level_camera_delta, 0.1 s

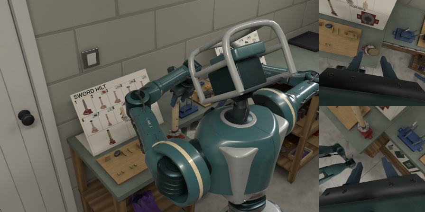R 259 783 1221, -47 88 -7, -15 0 99, 55. L 74 731 1157, -23 93 28, 77 0 64, 51. Base. Camera 1791, -1 55 84, 100 1 0

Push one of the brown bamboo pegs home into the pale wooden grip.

L502496480498517499476 B500500500
